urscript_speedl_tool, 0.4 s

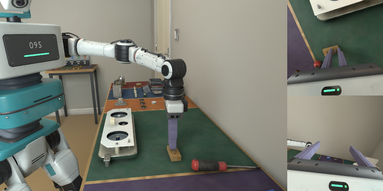R -205 -101 328, 100 7 6, 6 -11 -99, 128. L 89 360 602, 0 100 0, 2 0 100, 20. Base. Camera 395, -1 29 96, 100 3 0

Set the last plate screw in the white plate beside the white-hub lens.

speedl(in_tool([0.000, 0.000, 0.000, 0.00, 0.00, 0.00]), a=5) # right
rq_move(0) # right
speedl(in_tool([-0.002, -0.002, 0.001, 0.00, 0.00, 0.00]), a=5) # left
rq_move(254) # left
set_base([0.000, 0.000, 0.000])
